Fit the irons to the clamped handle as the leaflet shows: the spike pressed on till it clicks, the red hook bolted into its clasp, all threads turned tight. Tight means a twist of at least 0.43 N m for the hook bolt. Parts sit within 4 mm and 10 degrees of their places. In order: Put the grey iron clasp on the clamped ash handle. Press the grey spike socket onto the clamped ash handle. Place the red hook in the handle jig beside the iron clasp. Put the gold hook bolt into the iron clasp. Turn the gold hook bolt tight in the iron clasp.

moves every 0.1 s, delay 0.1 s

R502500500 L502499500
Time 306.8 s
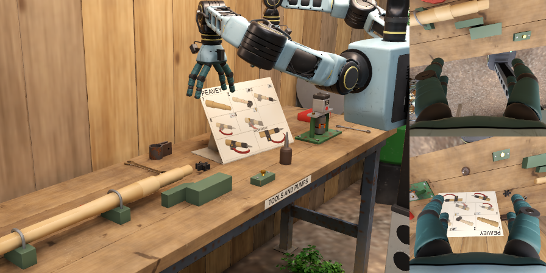C517 R558572710500600500424500435112t519434631i519566631m481566631r481434631e634527704 L506578618500600500576500565112t519566631i519434631m481434631r481566631e535536548

B503501499
B509503496
L501500500 B518506493
B528509489
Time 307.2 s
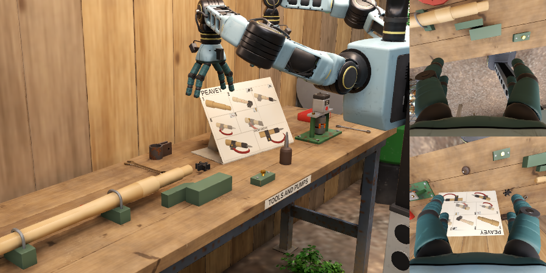C517 R557571711500600500423500436112t519434631i519566631m481566631r481434631e633527704 L504577620500600500577500564112t519566631i519434631m481434631r481566631e534536550

R498501502 B537511486
B543513483
B548515481
B552516479
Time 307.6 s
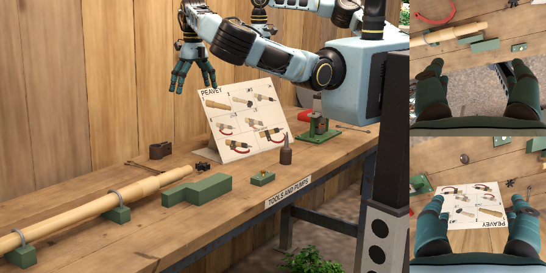C517 R547572724500600500421500439112t519434631i519566631m481566631r481434631e624527713 L490578635500600500579500561112t519566631i519434631m481434631r481566631e519536562

B554517478
B554517478
B552516479
B549515480
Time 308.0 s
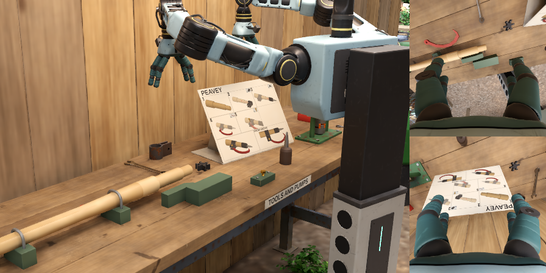C517 R534572743500600500417500444112t519434631i519566631m481566631r481434631e611527727 L472578658500600500583500555112t519566631i519434631m481434631r481566631e496536583

B544513482
B537511485
B529509489
B521507492
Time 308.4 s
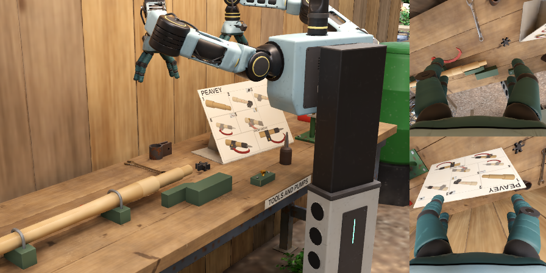C517 R526572759500600500414500448112t519434631i519566631m481566631r481434631e601526739 L459578677500600500586500551112t519566631i519434631m481434631r481566631e479536601

B512504495
hold
hold
hold
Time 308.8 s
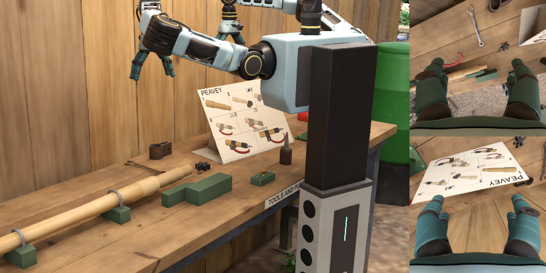C517 R524572762500600500414500449112t519434631i519566631m481566631r481434631e598526743 L456578681500600500586500550112t519566631i519434631m481434631r481566631e473537607

hold
hold
hold
hold
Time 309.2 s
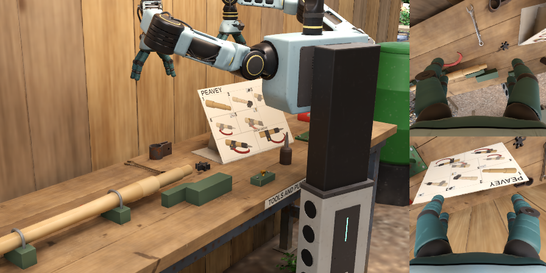C517 R524572762500600500414500450112t519434631i519566631m481566631r481434631e598527743 L457578681500600500586500550112t519566631i519434631m481434631r481566631e473536607

hold
hold
Le502495501
Le505488501
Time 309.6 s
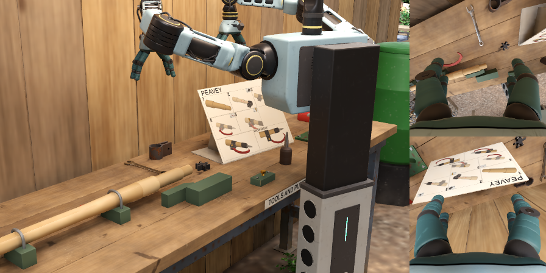C517 R524571762500600500414500449112t519434631i519566631m481566631r481434631e598527743 L457577681500600500586500550112t519566631i519434631m481434631r481566631e473536607

Lt500498500i500503500m500503500r500498500e508482501
L501502501502501499500t500488500i500512500m500512500r500488500e507485499
L500506503505502497500t500488500i500512500m500512500r500488500e503495498
L498514508510506492500t500489500i500511500m500511500r500489500e495515495
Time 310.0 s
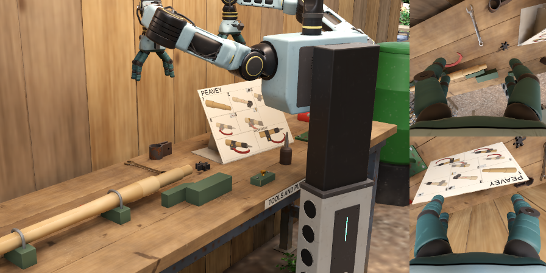C517 R524572762500600500414500449112t519434631i519566631m481566631r481434631e598527743 L456578681501600501587499550102t519559632i519441632m481441632r481560632e475532607

L496524513516509487500t500489500i500511500m500511500r500489500e488536495
L494535520522513484500t500489500i500511500m500511500r500489500e485553494
L492544526526515484500t500489500i500511500m500511500r500489500e485566497
L493550533528518486500t500496500i500510500m500510500r500490500e486571507
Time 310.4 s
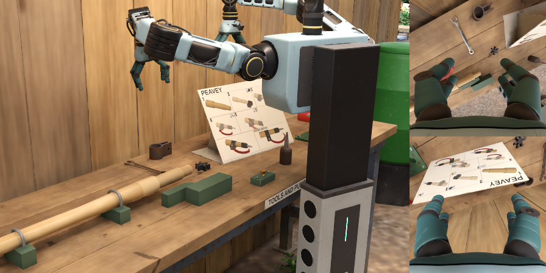C517 R524572762500600500414500449112t519434631i519566631m481566631r481434631e598527743 L455587687517597519590477538075t519545631i519454631m481454631r481547632e473541605

L495554539528521490500t500496500i500504500m500504500r500496500e489579516
L497557544525523496500t500497500i500504500m500504500r500496500e493580527
L499558548523525502500t500492499i500510499m500510499r500490499e497576538
L502557551518527508500t500499500i500501500m500501500r500499500e501565546
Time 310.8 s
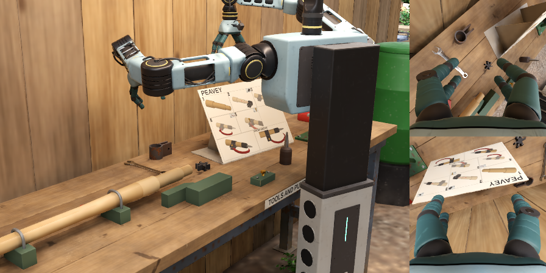C517 R524571762500600500414500449112t519434631i519566631m481566631r481434631e598527743 L452605700534585541591460506063t519539631i519461631m481461631r481540631e469566609

L505555551514529514500t500501500i500500499m500500499r500500499
L507552549510531519500t500502500i500497500m500497500r500503500
L508549545506532523500r500501500
L507546540502531524500
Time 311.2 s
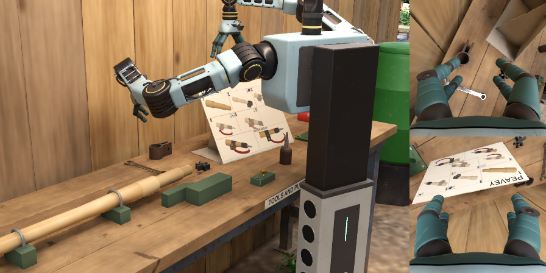C517 R524572762500600500414500449112t519434631i519566631m481566631r481434631e598527743 L453623717537583542592475468060t519538631i519462631m481462631r481538631e469586625

L507543534500529524500
R502500499 L506538526499524520500
L506533519498517514500
L505524511499509508500
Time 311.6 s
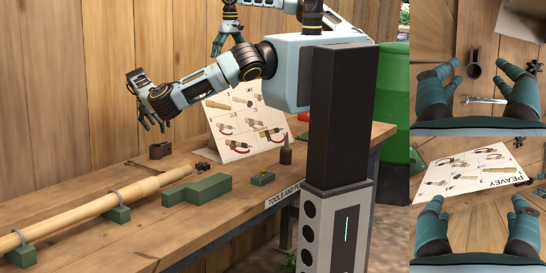C517 R524572762500600500414500449112t519434631i519566631m481566631r481434631e598527743 L455638728528591531580497440060t519538631i519462631m481462631r481538631e471592640

L504514505499504504500
L503506501
L502502500
hold
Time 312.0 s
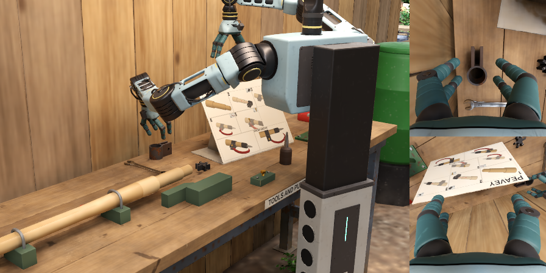C517 R524572762500600500414500449112t519434631i519566631m481566631r481434631e598527743 L456643730525593529576499435060t519538631i519462631m481462631r481538631e473593644

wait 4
L502498499
L503498498
hold
hold
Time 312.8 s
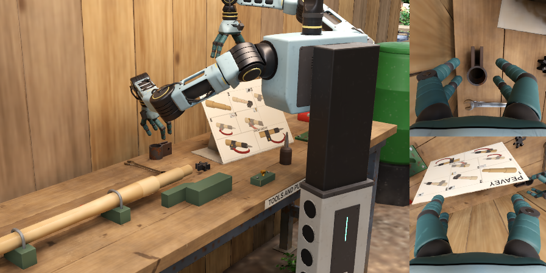C517 R524572762500600500414500449112t519434631i519566631m481566631r481434631e598527743 L456643730525593529576500435060t519538631i519462631m481462631r481538631e473593644

hold
L502506502t500498500i500502500m500502500r500498500
L504514506500500501500t500495500i500505500m500505500r500495500
L507525509t500495500
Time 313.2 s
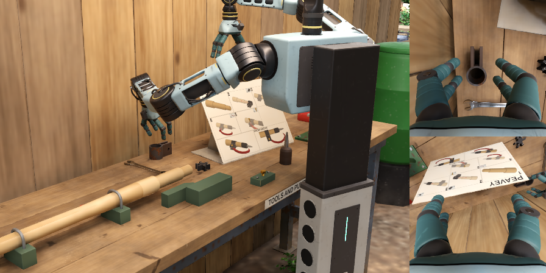C517 R524572762500600500414500449112t519434631i519566631m481566631r481434631e598527743 L456644731525593529576500435059t519537631i519463631m481463631r481537631e473593644

L509532511t500495500i500505500m500505500r500495500
L510534511t500499500i500501500m500501500r500499500
L509532510t500489498i500517497m500517497r500483497
L508523507t500498500i500503500m500503500r500497500
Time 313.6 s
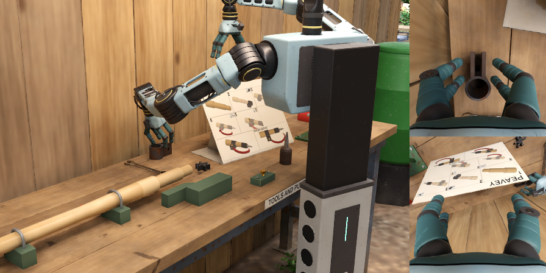C517 R524572762500600500414500449112t519434631i519566631m481566631r481434631e598527743 L458655734524593528576500435049t519532631i519467631m481467631r481533631e476597648

L505514504t500487497i500520495m500520495r500480495
Lt500503501i500495501m500495501r500505501
hold
Lt500507502i500490502m500490502r500509502
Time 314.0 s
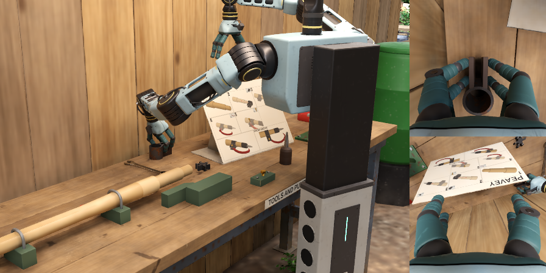C517 R524572762500600500414500449112t519434631i519566631m481566631r481434631e598527743 L459660736524593528576500435033t519525630i519477630m481477630r481524630e478599651

Li500495501m500495501r500505501
Lt500501500r500502500
hold
L502499499t500487500i500512500m500512500r500487500
Lt500488500r500488500
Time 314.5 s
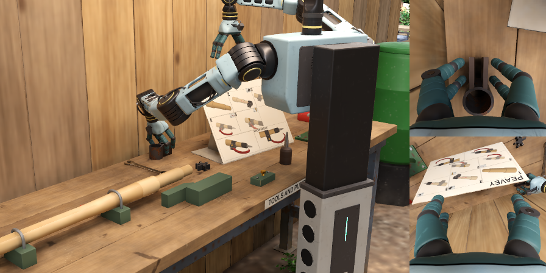C517 R524572762500600500414500449112t519434631i519566631m481566631r481434631e598527743 L459660736524593529576500435044t519530631i519470631m481470631r481531631e478599651

Lt500488500i500513500m500513500r500487500
Lt500496498i500507498m500507498r500494498
Lt500481491i500529486m500528486r500472486
Lt500468481i500546467m500545468r500455468
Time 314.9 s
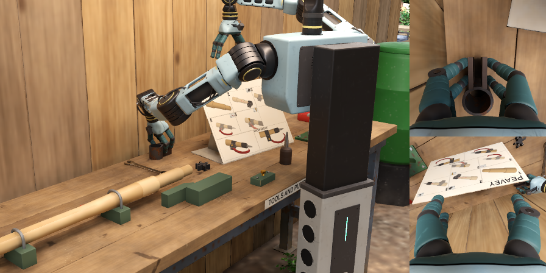C517 R524572762500600500414500449112t519434631i519566631m481566631r481434631e598527743 L460660736524593529576500435026t519521631i519479632m481479632r481521632e478599650

Lt500463476i500550457m500550458r500450458
Lm500549458
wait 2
L501494499
L501490499500501501500
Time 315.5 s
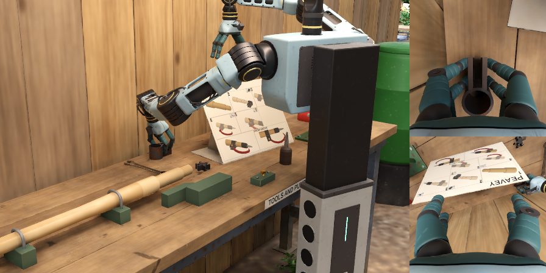C517 R524572762500600500414500449112t519434631i519566631m481566631r481434631e598527743 L460660736524593529576500436023t519519630i519480631m481481631r481519631e478599650

L502482499501505502500
L503477498501511504500
L505476497501521507500
L506481495500530510500
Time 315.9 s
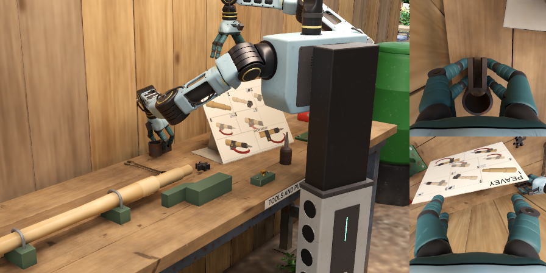C517 R524572762500600500414500449112t519434631i519566631m481566631r481434631e598527743 L460655736523593528571503430023t519519630i519480631m481481631r481519631e477598649

L507487494500536511500
L507492494500539511500
L507495493499541511500
L507497493499541511500
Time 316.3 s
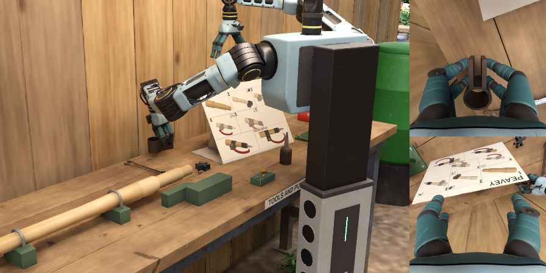C517 R524572762500600500414500449112t519434631i519566631m481566631r481434631e598527743 L462652734521596519537510407023t519519630i519480631m481481631r481519631e475595651

L506498492499542510500e498492510
L506499493499542509500e498492510
L505499493498542508500t500465478i500550456m500549457e499492510
L504500493497542507500
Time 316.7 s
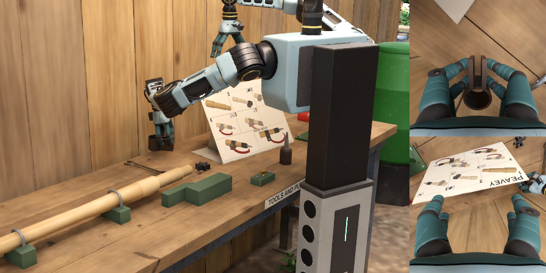C517 R524572762500600500414500449112t519434631i519566631m481566631r481434631e598526743 L463652731517598508488510401023t519519630i519480631m481481631r481519631e475593653

L503501493497542506500
L502501493496542506500
L502501494496542505500
L502500494496542505500
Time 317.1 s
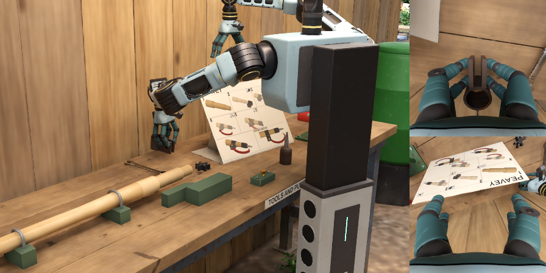C517 R524572762500600500414500449112t519434631i519566631m481566631r481434631e598526743 L463654729511599497442504419023t519519630i519480631m481481631r481519631e475591655

L500499495495542504500
L499499495494542504500
L499499496494542503500
L499499496493542502500
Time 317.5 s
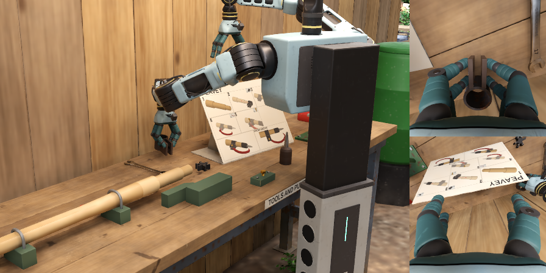C517 R524572762500600500414500449112t519434631i519566631m481566631r481434631e598526743 L463654727503599487410497456023t519519630i519480631m481481631r481519631e475590659

L498498496492542502500
L498498497491542502500
L498498498491541501500
L499498498490541500500
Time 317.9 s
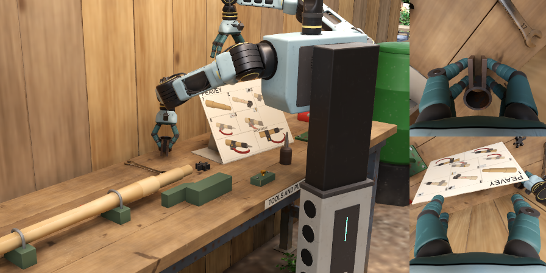C517 R524572762500600500414500449112t519434631i519566631m481566631r481434631e598526743 L461655726493597479400493504023t519519630i519480631m481481631r481519631e476589662

L499499499489540500500t500466479r500451458
L500500499489538500500
L501503499490532500500
L502506499492525500500
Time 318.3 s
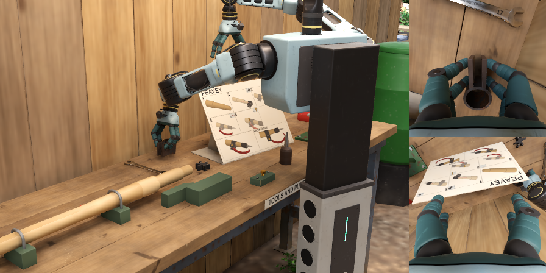C517 R524572762500600500414500449112t519434631i519566631m481566631r481434631e598526743 L460655726482594472413497549023t519519630i519480631m481481631r481519631e477587665

L502508500495515500500
L503510500498508500500
L503509499
L502508499
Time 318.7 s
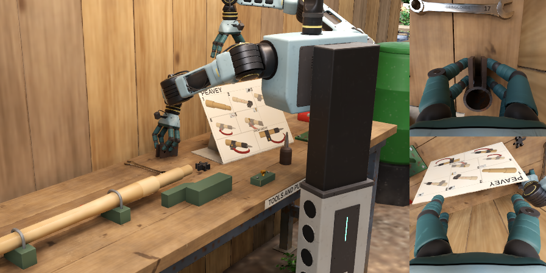C517 R524571762500600500414500449112t519434631i519566631m481566631r481434631e598526743 L460658726477593471423500563023t519519630i519480631m481481630r481520630e478588667

hold
hold
hold
L503504499
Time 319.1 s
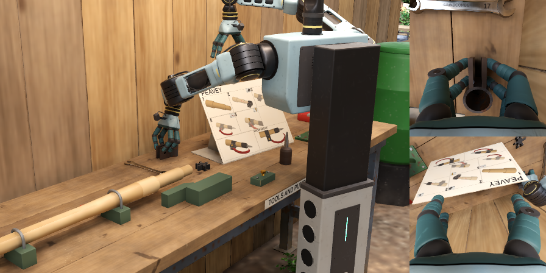C517 R524572762500600500414500449112t519434631i519566631m481566631r481434631e598527743 L460658726478594473423500564023t519519630i519480631m481481630r481519630e478588667

hold
hold
L502505499498500501500t500481492i500532483m500530485r500470485
L503504499499500501500t500499500i500499500m500499500r500499500
L503501500t500502500i500498500m500498500r500502500e501497506
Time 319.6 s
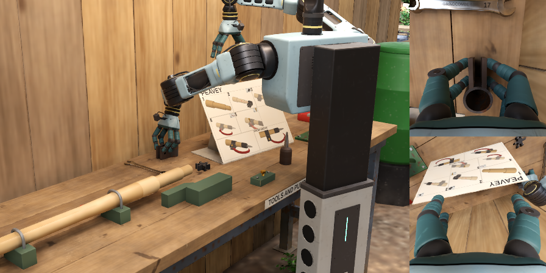C517 R524572762500600500414500449112t519434631i519566631m481566631r481434631e598527743 L460659726478594473423501564024t519520630i519480631m481481630r481520630e478588667

L505494501498499502500t500504500i500496500m500496500r500504500
L507483504t500511500i500489499m500490500r500510500
L509473507t500524500i500476499m500475500r500524500
L510465509500501500500t500532501i500468500m500467501r500532501
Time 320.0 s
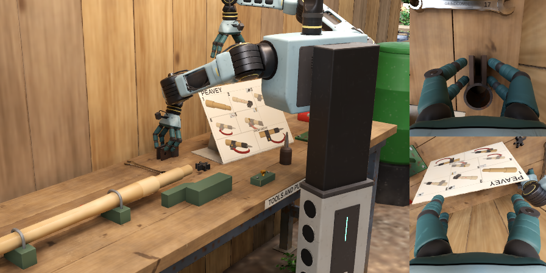C517 R524572763500600500414500450112t519434631i519566631m481566631r481434631e598527743 L461657727477593471423501564040t519528630i519472631m481473630r481527630e478587668

L511463510501503500500t500533501i500466500m500465501r500535501
L509467508504508499500t500522500r500524500
L508473505507514498500
L507481500510521499500
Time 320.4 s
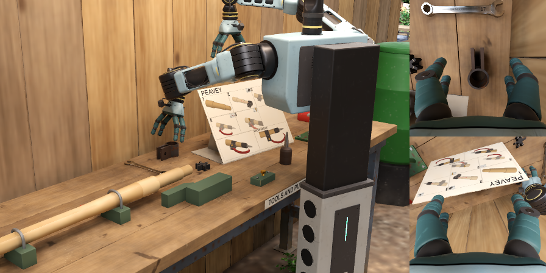C517 R524572762500600500414500449112t519434631i519566631m481566631r481434631e598526743 L464645730476594475427499568112t519564632i519436632m481436632r481563632e477583668

L507488495511527501500
L509494489510531506500
L512499484508534510500
L515503481505534515500
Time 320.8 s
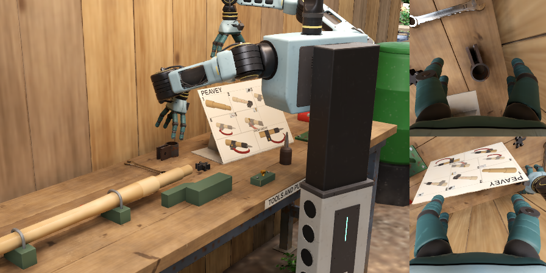C517 R524572762500600500414500449112t519434631i519566631m481566631r481434631e598526743 L466641729468595495451488587112t519566631i519434631m481434631r481566631e471581658

L517505479503534518500
L520507478500533521500
L521508478498533523500
L521508478497532524500
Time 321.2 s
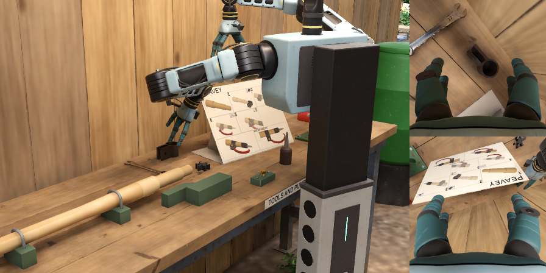C517 R524572762500600500414500449112t519434631i519566631m481566631r481434631e598527743 L471643723450586514492479597112t519566631i519434631m481434631r481566631e468581647

L521509480497531524500
L519509483497531525500
L517510487497530525500
L512510494498529524500
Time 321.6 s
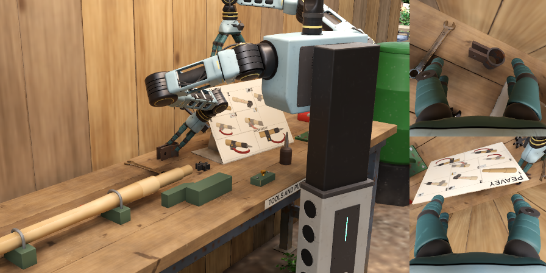C517 R524572762500600500414500449112t519434631i519566631m481566631r481434631e598527743 L477646717437570533533487593112t519566631i519434631m481434631r481566631e467582642

L507511499499526521500
L500512505500520516500
L495511508501514510500
L494508508501507505500
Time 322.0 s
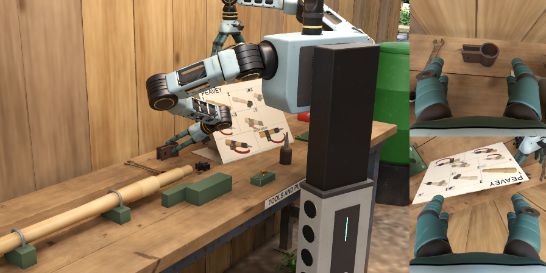C517 R524572762500600500414500449112t519434631i519566631m481566631r481434631e598527743 L479650717434556550560499580112t519566631i519434631m481434631r481566631e468584641

L496505505
L498502502500501501500
hold
hold
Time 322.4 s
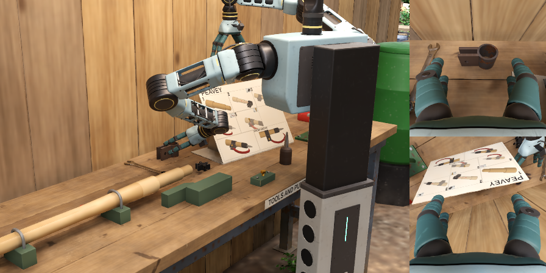C517 R524572762500600500414500449112t519434631i519566631m481566631r481434631e598527743 L477652719435553554564500577112t519566631i519434631m481434631r481566631e468585641

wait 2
L498502503
L494505506501499500500
L488510512
L484513515
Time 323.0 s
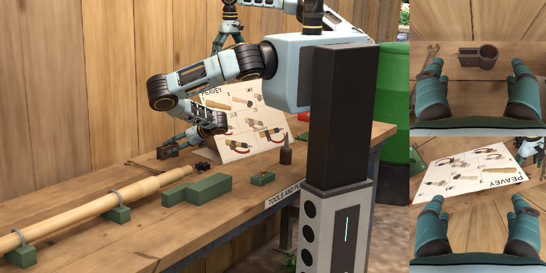C517 R524572762500600500414500449112t519434631i519566631m481566631r481434631e598527743 L476652720434553553563501577112t519566631i519434631m481434631r481566631e468585641

L481516518500499500500
L480516517
L483514515
L486511512
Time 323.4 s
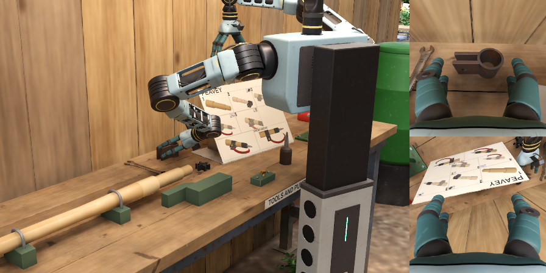C517 R524572762500600500414500449112t519434631i519566631m481566631r481434631e598527743 L470658726434553553562500578112t519566631i519434631m481434631r481566631e469586644

L491508509
L495504505
L498502502
hold
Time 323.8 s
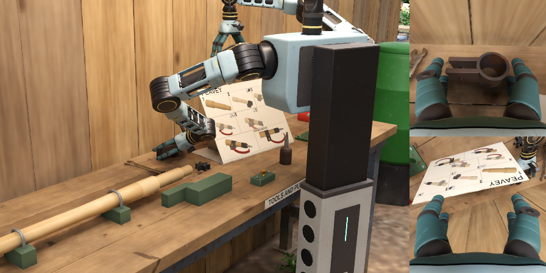C517 R524572762500600500414500449112t519434631i519566631m481566631r481434631e598527743 L465661729434553553562500578112t519566631i519434631m481434631r481566631e470587646

hold
hold
Lt500494500i500506500m500506500r500494500
Lt500488500i500512500m500512500r500488500
Lt500489500i500511500
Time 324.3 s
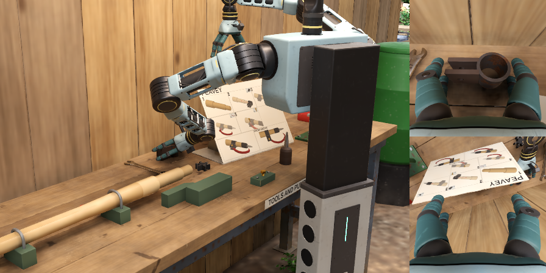C517 R524572762500600500414500449112t519434631i519566631m481566631r481434631e598527743 L465661729434553553562500578112t519564631i519435631m481435632r481565631e470587647

Lt500491499i500510499m500510499r500490499
Lt500490502i500516503m500515503r500485503
Lt500471502i500545500m500544500r500457499
Lt500454496i500569485m500568485r500433485
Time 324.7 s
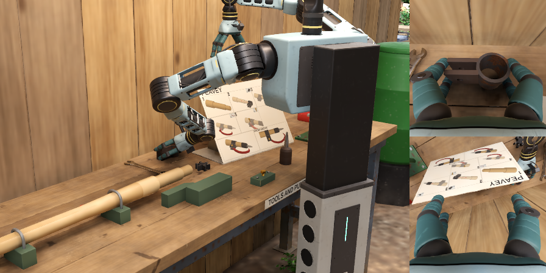C517 R524572762500600500414500449112t519434631i519566631m481566631r481434631e598527743 L465661729434553553562500578096t519556631i519444631m481444631r481554632e470587647

Lt500452494i500571482m500570482r500431481
hold
Lm500570481
Lt499454495r500432481
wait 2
L501496499
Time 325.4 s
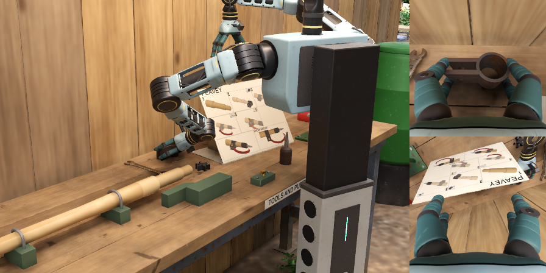C517 R524572762500600500414500449112t519434631i519566631m481566631r481434631e598527743 L465661729434553553562501578092t519554631i519445632m481446632r481553632e470587647

L501491499
L499480498
L495467496e490480489
L488456489500499501500
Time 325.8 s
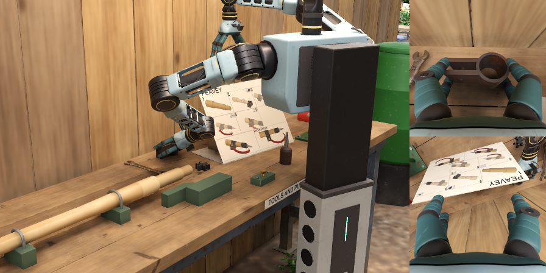C517 R524572762500600500414500449112t519434631i519566631m481566631r481434631e598527743 L464658729434553553562500578092t519553631i519445632m481446632r481553632e469586646

L480449481500497501500
L471447474501492501500
L466449470502488500500
L467455470501485500500
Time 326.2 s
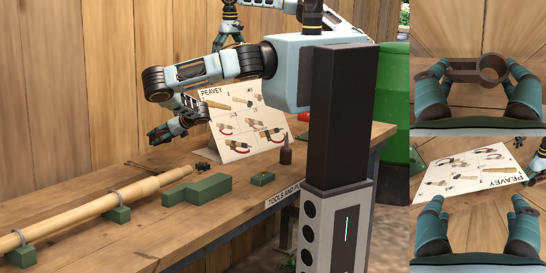C517 R524572762500600500414500449112t519434631i519566631m481566631r481434631e598527743 L457642723431553550559500581092t519553631i519445632m481446632r481553632e465577637

L472462474500486500500
L481473481500490501500
L489482489500494501500
L496491494500497501500
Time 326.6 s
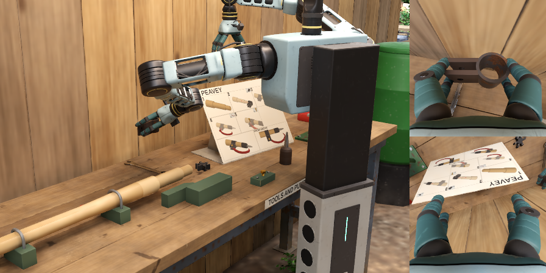C517 R524572762500600500414500449112t519434631i519566631m481566631r481434631e598527743 L448631714425553540547499588092t519553631i519445632m481446632r481553632e465571627

hold
hold
hold
hold
B499502500
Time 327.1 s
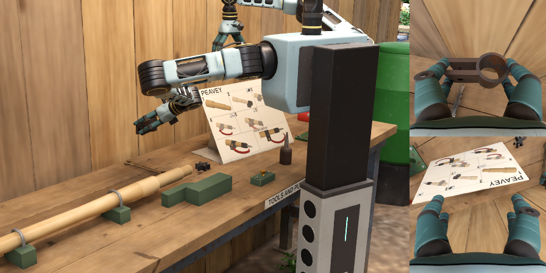C517 R524572762500600500414500449112t519434631i519566631m481566631r481434631e598527743 L447630713424553538545500589092t519553631i519445632m481446632r481553632e465570626

B496506500
L501498499 B491513500
B485520500
B480527500
